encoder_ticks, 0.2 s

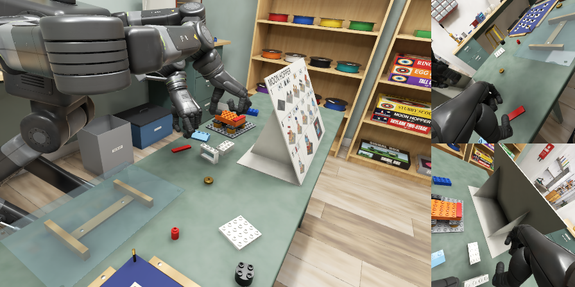R joints 107 41 -95 114 62 -71 67, 532 -101 897, 1 -1 -100, 98 20 0, 24, tips 17 19 106, 16 74 108, 6 43 74, -10 40 66, -22 39 59. L joints 110 15 -112 119 53 -49 71, 397 -75 811, 0 0 -100, -62 78 0, 14, tips 17 -27 107, 17 -68 108, 6 -44 74, -10 -40 66, -21 -39 60. Torso joints 190. Base. Camera 492 -760 1173, 1 87 -49, 100 3 8
3268,2519,970,3344,2750,1239,2810,24,17,19,106,16,74,108,6,43,74,-10,40,66,-22,39,59,3305,2216,769,3397,2648,1492,2852,14,17,-27,107,17,-68,108,6,-44,74,-10,-40,66,-21,-39,60,190,0,0,2048

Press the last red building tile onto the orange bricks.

3270,2519,971,3345,2751,1238,2810,24,16,19,107,16,75,108,6,43,73,-10,41,66,-21,39,58,3281,2213,752,3392,2610,1497,2867,14,17,-26,107,17,-67,108,6,-44,74,-10,-40,66,-21,-39,59,189,0,0,2048
